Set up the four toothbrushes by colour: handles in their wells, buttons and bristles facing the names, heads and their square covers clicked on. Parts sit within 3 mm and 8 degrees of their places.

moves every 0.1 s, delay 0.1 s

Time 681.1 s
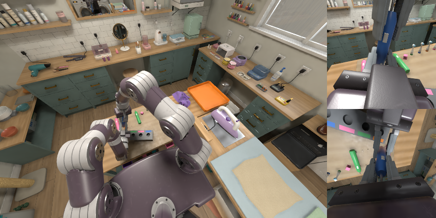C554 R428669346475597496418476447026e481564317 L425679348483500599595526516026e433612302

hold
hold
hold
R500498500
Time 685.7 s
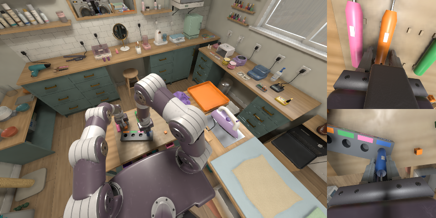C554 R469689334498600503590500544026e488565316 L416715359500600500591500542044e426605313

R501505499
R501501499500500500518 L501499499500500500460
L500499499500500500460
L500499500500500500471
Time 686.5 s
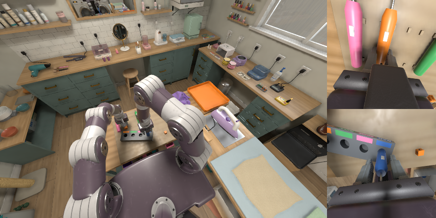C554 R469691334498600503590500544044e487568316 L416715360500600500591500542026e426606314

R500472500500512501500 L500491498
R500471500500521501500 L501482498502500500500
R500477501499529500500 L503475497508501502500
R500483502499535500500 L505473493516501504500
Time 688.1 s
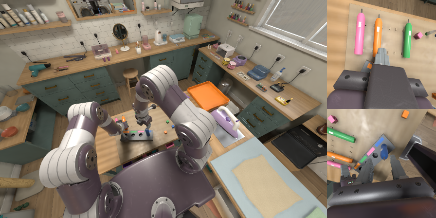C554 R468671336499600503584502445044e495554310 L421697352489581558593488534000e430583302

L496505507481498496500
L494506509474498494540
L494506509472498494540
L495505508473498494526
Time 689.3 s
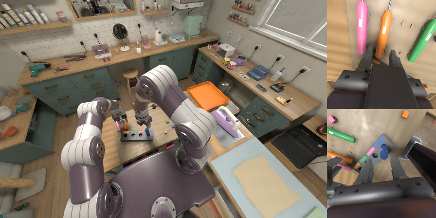C554 R468671336499600503584502445044e495554310 L417701359500600500590500543044e427593312

L500526499
L500528498
L500521498
L500510499500500500460
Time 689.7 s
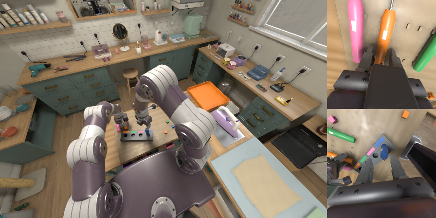C554 R468671336499600503584502445044e495554309 L417713358500600500591501542044e427602313

L501503499500500500460
L501500499501500500467
hold
R500498500
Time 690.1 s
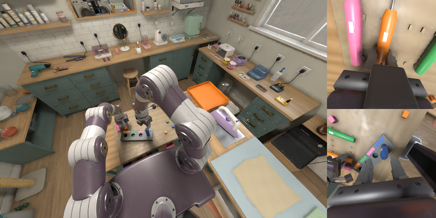C554 R468671336499600503584502445044e495554310 L417715358500600500591500542026e427605314

R500489500500501500500
R500480499500503500500 L501499499
R499476499499511501500 L501492499
R497476501497520502500 L501483499502500501500
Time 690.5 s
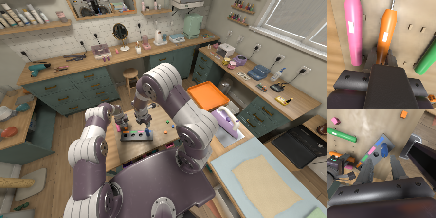C554 R468665336499600503581502442044e497551308 L417715358500600500591500542026e427605313

R496484502495528502500 L502476498508501502500
R495492503495533503500 L503474497516501504500
R495496503495532503500 L503479495521501505500
R495497502496529502500 L504485494524501504500
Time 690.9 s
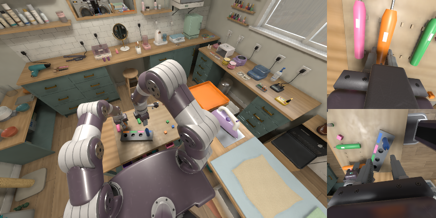C554 R466659338495600497549500413044e500549307 L418705358495598518591497541026e428592310

R494497502496529502500e499500503 L503487494527501506500e504488482
R494496503496532503500 L505486494531503508500e507496483
R494496504495535503500 L513484493533507510500e510506487
R494496504495536503500e501501503 L525482495533513512500e514518492
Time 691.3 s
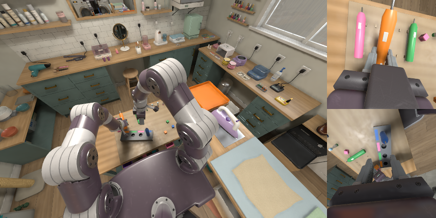C554 R463658340490599494503495400044e501549309 L420699355488581557594490534026e430585303

R494495504495537503500 L534482496532517515500
R494495505495537503500 L538482495532518517500
R493496505495536503500 L540482492533517518500
R493496505495536504500 L540482490533516518500
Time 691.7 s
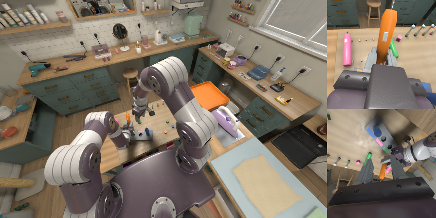C554 R460656342483598494449486415044e501548310 L434691352491543590600503508026e437595300

R494495504495536504500 L537483489531513516500
R494495504495536503500 L528487490524509512500
R494496504495533503500 L518492492516506508500
R495497503496525502500 L509496496
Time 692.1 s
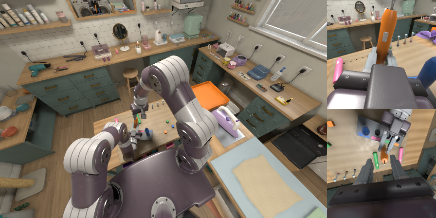C554 R457654344476597499413478455044e502547310 L447685348502504600597524497026e445613299

R497497501498515501500
R499498500499507501500 L500499500501501500500
hold
hold
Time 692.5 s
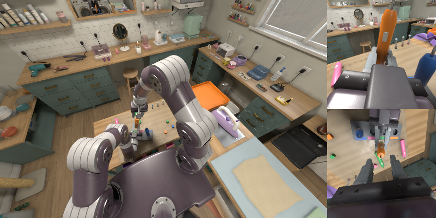C554 R456654345474597500407475475044e502547309 L448684348504500600596526496026e446617298

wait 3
R500500498
hold
hold
R498506499
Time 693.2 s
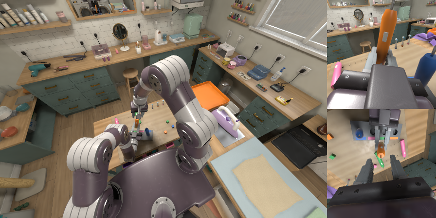C554 R456654345474597500407475474044e502547309 L448684348504500600596526496026e446617298

R496516499501499500500
R494527499
R492534500501500500500
R492533500
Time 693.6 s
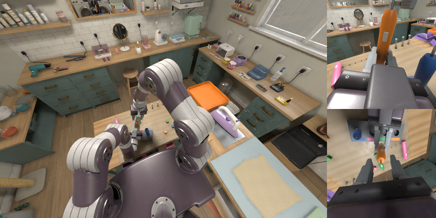C554 R454661345474597501407475473044e498551312 L448684348504500600596526496026e446617298

R494526499
R496516499 L501499498
R498507499501500500460
R500502499500500500460
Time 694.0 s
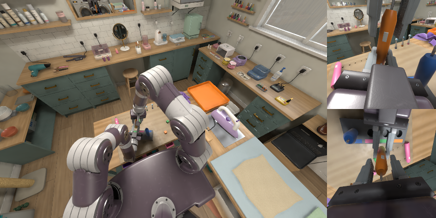C554 R451673345474597501407476473044e493559317 L448684348504500600596526496026e446617298

R500500499500500500460
hold
hold
hold
L501499499500500500518
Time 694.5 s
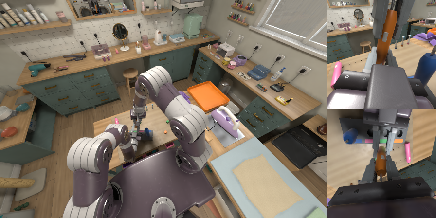C554 R451674345475597501407476473026e492559317 L448684348504500600597526496026e446617298

hold
L500499499
hold
R500499500
R500499506500498500500
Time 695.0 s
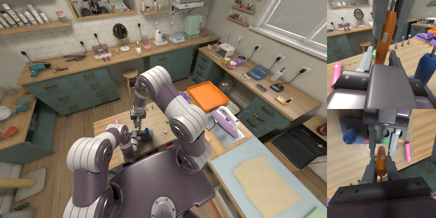C554 R451674345475597501407476473026e492559317 L448684348504500600597526496044e446617298

R499499512501494500500 L500499497
R496499511503484500500 L500499489
R492500507505474500500 L498498479500499500500e500500490
R489501501507467500500 L489492471497497499500e495490483
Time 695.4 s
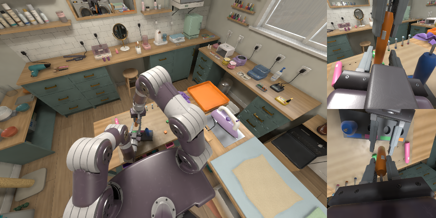C554 R450674349475597500411477462026e492561319 L448684346504500600597526496044e446617297

R488500495507464499500e495504501 L478485468494494498500e488478485
R487500493507462499500 L464479475491489497500
R487502493507462500500 L452477483487485496500
R488502495507463500500 L445478484484482494500
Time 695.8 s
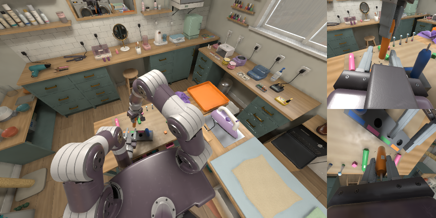C554 R445676349477597496444483419026e488565320 L439680334495509599597523503044e441608292

R489501495507463499500 L442481480483480492500
R489500494507462499500 L443484475484479490500
R488500494507462500500 L444486470484478489500
R488501494507463500500 L446488464484477488500
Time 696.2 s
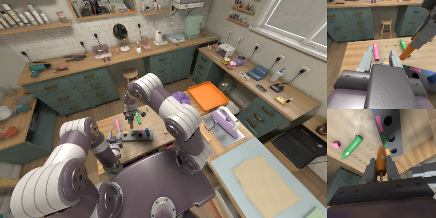C554 R439677347481598493498493400026e485568319 L415672325471535589596515525044e428584286

R488501495506463500500 L449490460484476487500
R489501495505462499500 L453491456485476486500
R489501495505462499500 L457492452485475485500
R489501494505462499500 L462493448485475483500
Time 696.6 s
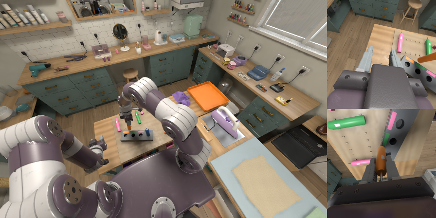C554 R434678345486599492553501415026e481572318 L393668309454561565584506554044e418563273

R489501494505462499500 L469494448486475481500
R489501495505463499500 L482494454484480479500
R490501496504465499500 L495494463482486477500
R493500497503473499500 L503494477485492481500
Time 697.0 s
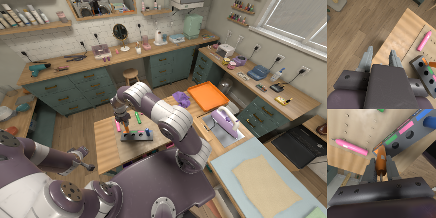C554 R429679343493599493591503459026e476575317 L380666288459585533563500578044e417549259

R496500498502483500500 L506495490490497487500
R498500498501487500500 L507496495492499490500
R498500498501488500500 L508496495493500490500
R497499498502488500500 L507498493493500491500
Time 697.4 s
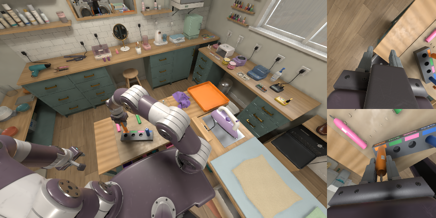C554 R426679342496600494599503487026e473578316 L382664282476596517557500582044e418544257

R497499497502488500500 L506498493493500491500
R498501489502480499500 L508497493492500490500
R499504481503470499500 L510496494492500489500
R500504480503471499500 L508497496494500492500
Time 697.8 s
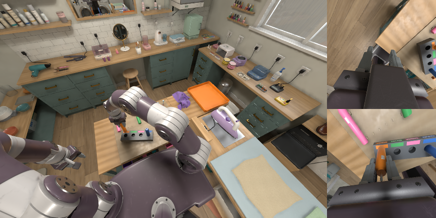C554 R424680340498600496599502513026e472578314 L385663279492600505557501582044e416544258

R501502484503479500500
R502501489501489500500 L502499499
R502500496500496500500
hold
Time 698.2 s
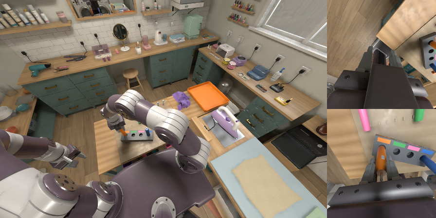C554 R424682333500600500589500545026e470577310 L387662279500600499557501582044e415544259

hold
hold
hold
hold
R502498500 L502499500
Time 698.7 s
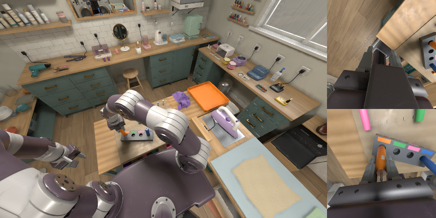C554 R424682333500600499589500545026e470578309 L386662279500600499557501582044e415544259

R502498500
hold
hold
R502501499501501500500
R502503499
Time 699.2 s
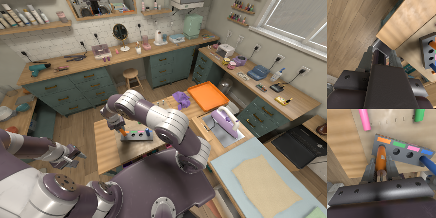C554 R424682333500600500589500545026e470577309 L387662279500600499557501582044e415544259

R502506500
R502510500
R502514500
R501516500
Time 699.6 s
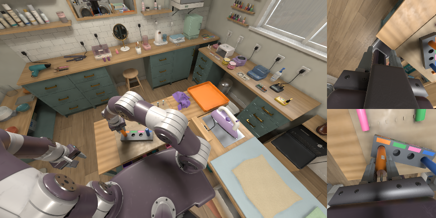C554 R424686333500600500589500545026e469579310 L386662279500600499557501582044e415544259

R502514499
R502510499 L502499501
R502505499 L504501510500502500500
R501501499500500500518 L507504521500504499500
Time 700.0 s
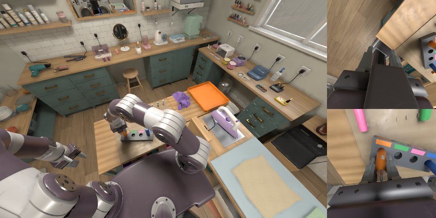C554 R425691333500600500589500545026e468584311 L387663280500600499557501582044e415544259

L510509537500507499500
R502499499 L512512550501510500500
R506496492 L514513557501512500500
R513492484500502500500 L514513558501512500500
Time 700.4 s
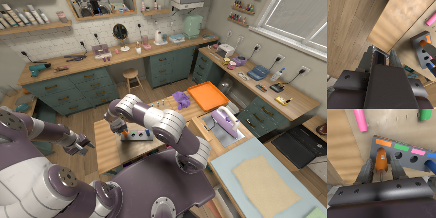C554 R425692333500600500589500545044e468584310 L391667297500600499567501574044e414548269

R525484482500508500500 L514516556501511500500
R536477486500514500500 L514520554502510500500
R545472497500520500500 L514525552502510500500
R550470507500525500500 L513529551501511500500
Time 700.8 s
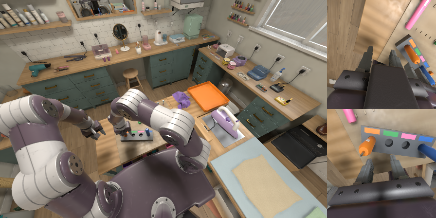C554 R437684326500600501595500531044e474574307 L396676321500600499578501562044e415559286

R552470512499527499500 L513531551501511500500
R553470513499528499500 L512532550502510500500
R554473512499529499500 L511533547502509500500
R555476512500529498500 L510532541502508500500
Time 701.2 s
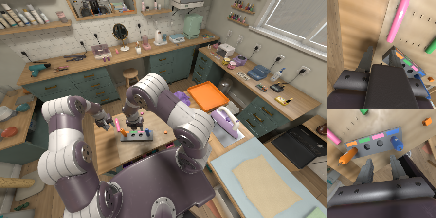C554 R458671331499600500600501490044e490559306 L400690343500600499587500550044e417576301

R557482513500530498500 L507528527502506500500
R558487513500531499500 L504521514501503500500
R558489513500531499500 L502511506
R555489513500530499500 L500503501
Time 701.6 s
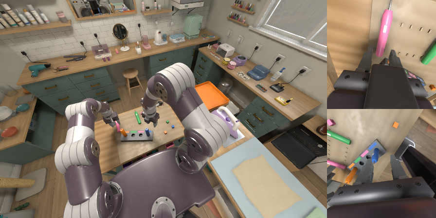C554 R482664337499600500585501447044e506550306 L403701353501600499590500543044e418592309

R544491509500524498500
R531494506500516498500
R516497504500508499500
hold
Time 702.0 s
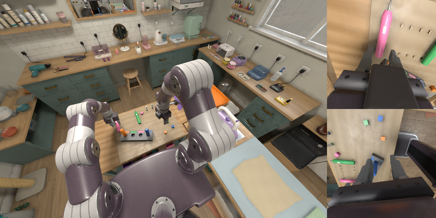C554 R499661341499600500565500424044e516546305 L402701354500600499590500543044e418593309

R501499500
hold
hold
hold
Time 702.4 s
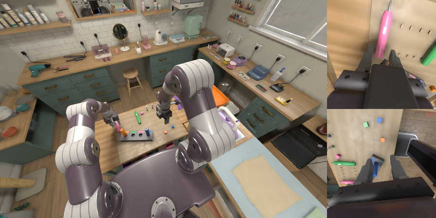C554 R499661341500600500564500423044e516546305 L403701354500600500590500543044e418593309

hold
L500500499
R499500499
L500499499
hold
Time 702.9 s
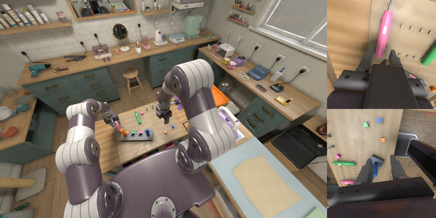C554 R499661342500600500564500423044e516546305 L403702354500600500590500543044e418593309

R501499499
L500504499
L500513499501501500500
L500521498
L500527498
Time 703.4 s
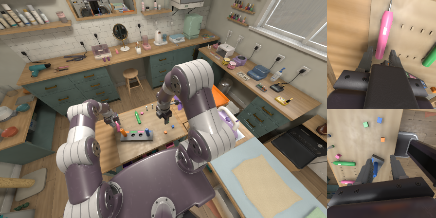C554 R499661342500600500564500423044e516547305 L402703354500600500590500543044e417595310

L500525499
L501516499500501501500
L501506499500501501460
L500501499501500500460
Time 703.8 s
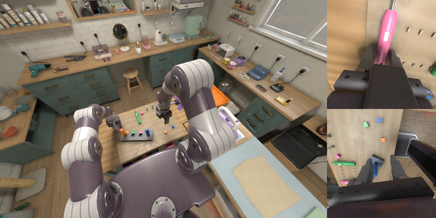C554 R499661342500600500564500423044e516546305 L403715353500600500591500542044e417604311

L500499499501500500464
hold
R500494499
R499484499500501500500
